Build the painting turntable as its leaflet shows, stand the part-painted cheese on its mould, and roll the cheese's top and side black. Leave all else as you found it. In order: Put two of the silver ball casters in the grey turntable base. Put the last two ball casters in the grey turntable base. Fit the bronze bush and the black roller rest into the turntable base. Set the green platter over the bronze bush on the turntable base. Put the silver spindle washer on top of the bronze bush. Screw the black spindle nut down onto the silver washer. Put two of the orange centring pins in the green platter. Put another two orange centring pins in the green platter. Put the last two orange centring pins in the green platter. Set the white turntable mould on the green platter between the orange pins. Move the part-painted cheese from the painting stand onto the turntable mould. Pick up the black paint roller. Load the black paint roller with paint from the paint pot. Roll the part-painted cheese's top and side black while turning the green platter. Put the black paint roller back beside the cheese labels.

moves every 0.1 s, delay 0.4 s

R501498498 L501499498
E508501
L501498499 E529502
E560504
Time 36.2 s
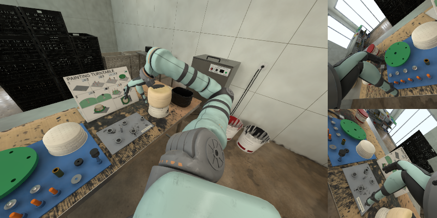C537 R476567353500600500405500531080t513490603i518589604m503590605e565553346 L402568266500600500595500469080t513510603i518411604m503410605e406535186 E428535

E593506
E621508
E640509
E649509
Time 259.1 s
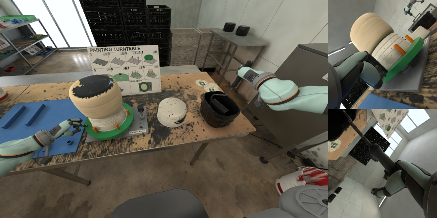C547 R592554363551509586416485552008t513512605i518533554m504533554e628523257 L411611322545571555456571445000t518463568i514458605m505464562e372581217 E489540

R500492499 Li501503499
R500492499 Li501504499
R500492499
R500492499
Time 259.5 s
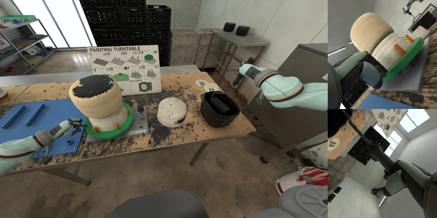C547 R592552363551509586416485552008t513512605i518533554m504533554e627522257 L411611322545571555456571445000t518463568i514458605m505464562e372581217 E489540

R500492500 Li500505498
R500493500
hold
Li500503499
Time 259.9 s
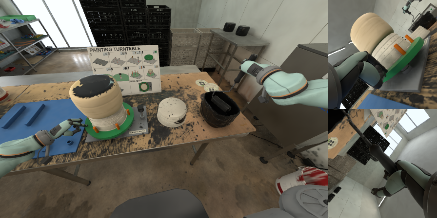C547 R592549363551509586416485552008t513512605i518533554m504533554e627521255 L411611322545571555456571445000t518463568i515458605m505464562e372581217 E489540

hold
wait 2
R499498499
hold
hold
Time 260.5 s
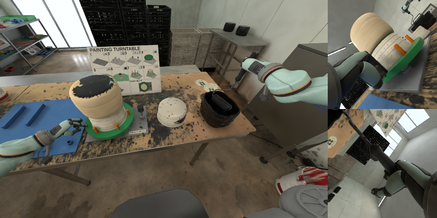C547 R592547363551509586416485552008t513512605i518533554m504533554e627520255 L411611322545571555456571445000t518463568i514459605m505464562e372581217 E489540

Li501504499
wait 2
Li501505498
R499498499
R497483499 L500502499
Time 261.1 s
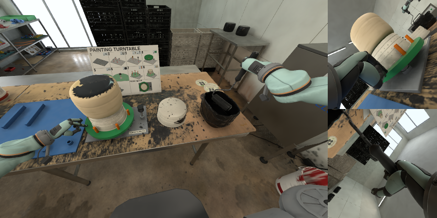C547 R592547363551509586416485552008t513512605i518533554m504533554e627520255 L411611322545571555456571445000t518463568i514459605m505464562e372581217 E489540

R494461499 L500503499i500506498
R467453499501492500500
R432457500503481499500
R411464500505475498500 Li501507497
R404468499506473498500e493549565 L500503501
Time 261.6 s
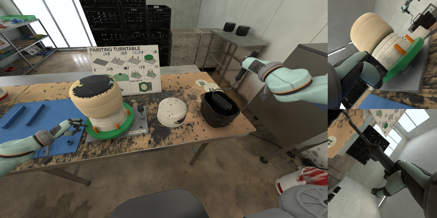C547 R591544363551509586416485552008t513512605i518533554m504533554e626519254 L411611322545571555456571445000t518463568i515458605m505464562e372581217 E489540

R401469497506473498500e478537570 Li501508497
R398470494506473498500e463520570 Li501506498
R397472486506472498500e454507562
R399475478506471498500e451500552 Li501507497
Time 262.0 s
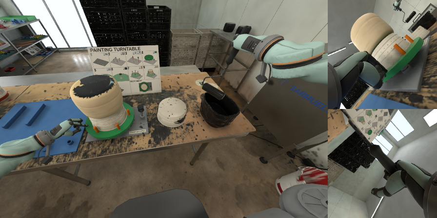C547 R561525364526504596405485527008t513512605i518533554m504533554e626533272 L411611323545571555456571445000t518463568i514458605m505464562e372581217 E489540

R405483462506471497500 Li501508497
R413490446506471497500
R417496436505471498500 Li501508497
R419498433505472498500 Li502509496
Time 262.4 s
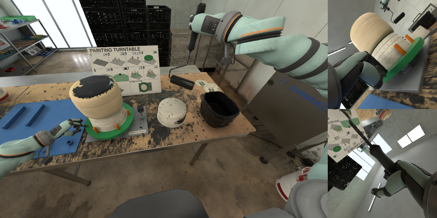C547 R522514361492497600401487492008t513512605i518533554m504533554e613538293 L411611322545571555456571445000t518463568i514458605m505464562e372581217 E489540

R417499444505476498500
R414499459503482498500 Li502510496
R422500471502488499500
R434500479502491499500 Li501511496
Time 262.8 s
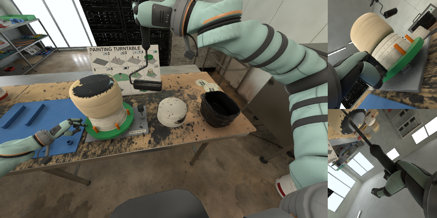C547 R482508340452490587413493451008t513512605i518533554m504533554e592536309 L411611322545571555456571445000t518463568i514458605m505464562e372581217 E489540

R455500501 Li501510496
R477499525501498500500 Li501511496
R496507509507499502500
R509519471517500504500
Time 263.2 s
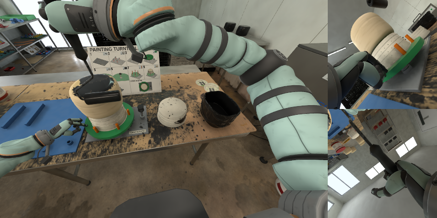C547 R442508320429487569430498428008t513512605i518533554m504533554e556532316 L411611322545570555456571445000t518463568i515458605m505464562e373581217 E489540

R512530460518500505500
R508538473512500504500 Li501510496
R503546486507500502500
R502550493506500502500
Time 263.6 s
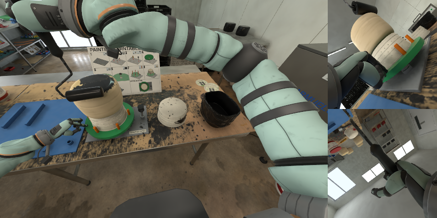C547 R434510321427481566433503426008t513512605i518533554m504533554e551538317 L411611322545570555456571445000t518463568i515459605m505464562e373581217 E489540

R502545493507500502500
R502536491509500502500
R504525486508500502500
R506515480
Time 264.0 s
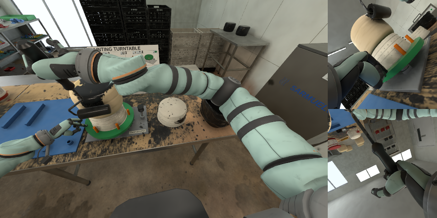C547 R437527311428467562432512427008t513512605i518533554m504533554e551562317 L411611322545570555456571445000t518463568i514459605m505464562e372581217 E489540

R505509478 L496503508500503500500
R505506481 L491503519500507500500
L489504530499509501500
R499499502 L491505536499510501500
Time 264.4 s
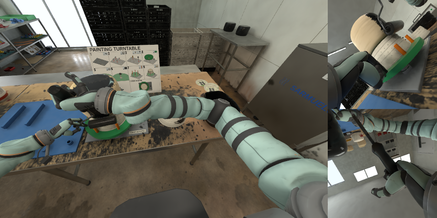C547 R438541307429460558432517429008t513512605i518533554m504533554e552574313 L411611322545570555456571445000t518463568i514459605m505464562e372581217 E489540

R497495511 L495504530500508501500
R496492517 L499504517499505501500
R497491517 L501504507
R498492514
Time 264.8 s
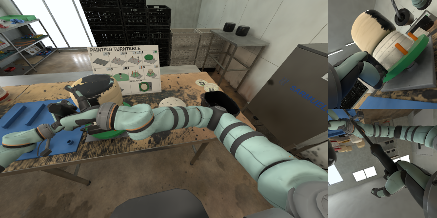C547 R440544300430459558432518429008t513512605i518533554m504533554e552579312 L408611330550570551451571450000t518463568i515462604m505464562e373581228 E489540

R498485512497500499500
R498475511493500498500
R498464509493500498500 Li501506497
R499454506495500498500
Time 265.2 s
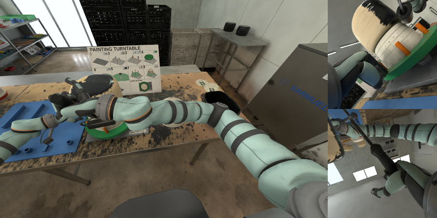C547 R438542305429459558432518429008t513512605i518533554m504533554e552575313 L407610338554570546447571454000t518463568i515462604m505464562e376581239 E489540

R499450507496500498500i500503499m501501499
R498451513495500499500i499504499m501502499 Li501507497
R493460529490500497500i499505499m501503498 Li501506497
R487470546482500494500m501504498
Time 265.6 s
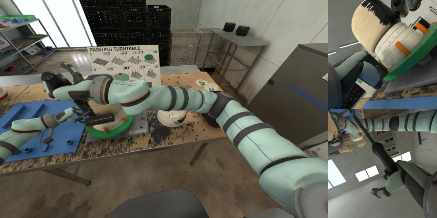C547 R437529310428466561432512428008t513512605i518533554m504533554e551558317 L407610338554571546447571454000t518463568i515463604m505464562e376581239 E489540

R490480540485500496500 Li501505497
R497490519494500499500i500503497m500503497
R501498505 Li500503498
Li500503498
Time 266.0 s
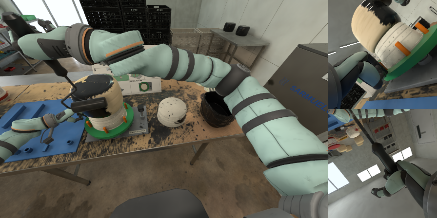C547 R434511320427478565433505426009t513512605i517534555m505533555e551532316 L407610338554571546447571454000t518463568i515463603m505464562e376581239 E489540

Li499501500
Li500504499
Li499501500
R502501501 Li500505498
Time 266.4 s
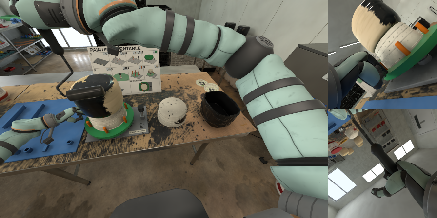C547 R432508328427487567433499426009t513512605i516534555m505533555e551526315 L407611338554571546447571454000t518463567i515461604m505464562e376581239 E489540

Li501506498
hold
Li501507497
hold
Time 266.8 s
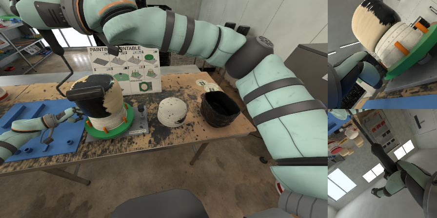C547 R432508328427487567433499426009t513512605i516534555m505533555e552526315 L407611338554571546447571454000t518463567i514459605m505464562e376581239 E489540

hold
R503500491 Li501507497
R506500481e500516504 Li501506497
R508499474e500518504
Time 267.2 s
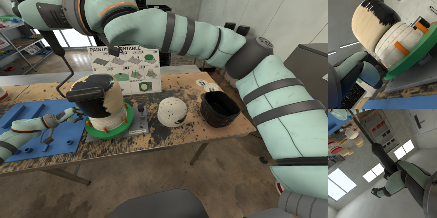C547 R433508328427487567433499426009t513512605i516534555m505533555e552527315 L407611338554571546447571454000t518463567i514460605m505464562e376581239 E489540

R514499474500501500500e505513503 Li501507497
R540499490499504501500e533510503 Li501507498
R568500512499507501500e562506499 Li501506498
R582499528498511501500 Li501508497
